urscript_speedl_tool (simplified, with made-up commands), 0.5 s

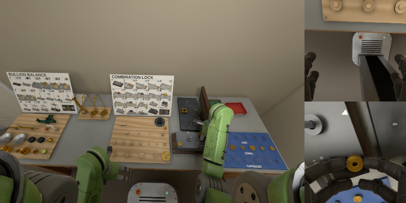R 307 727 297, 0 100 0, 36 0 93, 21, tips 19 -19 131, 18 18 131, -18 12 129, -18 -12 129. L -183 677 87, 0 100 0, 100 0 -2, 126, tips 18 74 147, 18 -74 147, -18 -74 147, -18 74 147. Base. Camera 797, 0 79 61, 100 0 0

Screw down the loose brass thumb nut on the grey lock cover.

right: speedl(in_tool([0.007, -0.022, -0.002, -0.01, 0.01, 1.37]), a=5)
right: rq_move(212)
right: set_thumb([0.000, -0.009, 0.002])
right: set_index([0.000, 0.012, 0.004])
right: set_middle([0.000, 0.000, -0.001])
right: set_ring([0.000, 0.000, -0.001])
left: speedl(in_tool([0.000, 0.000, 0.000, 0.00, 0.00, 0.00]), a=5)
left: rq_move(0)
left: set_thumb([0.000, 0.000, 0.000])
left: set_index([0.000, 0.000, 0.000])
left: set_middle([0.000, 0.000, 0.000])
left: set_ring([0.000, 0.000, 0.000])
set_base([0.000, 0.000, 0.000])
